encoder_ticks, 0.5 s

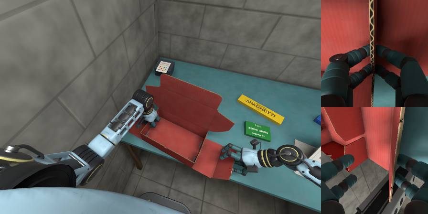R joints 36 67 -73 100 -69 46 -70, 375 -191 887, -2 67 -74, -22 -73 -65, 56, tips 19 -36 119, 19 36 119, -19 37 120, -19 -37 119. L joints 14 12 -18 87 17 -90 -85, 475 185 843, 9 -7 -99, 21 98 -5, 0, tips 18 6 130, 19 -6 129, -19 -7 129, -19 6 128. Torso joints 821. Base. Head 17 54. Camera 120 19 1512, 57 18 -80, 30 -95 0
2461,2805,1215,3187,1265,2567,1248,56,19,-36,119,19,36,119,-19,37,120,-19,-37,119,2205,2180,1847,3035,2247,1022,1078,0,18,6,130,19,-6,129,-19,-7,129,-19,6,128,821,0,0,2048,2246,2658

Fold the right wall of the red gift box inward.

2469,2858,1202,3377,1080,2414,1451,56,19,-36,119,19,36,120,-19,36,119,-19,-37,119,2209,2178,1845,3014,2246,1032,1075,0,18,-15,117,20,24,109,-18,21,110,-18,-21,110,820,0,0,2048,2246,2658
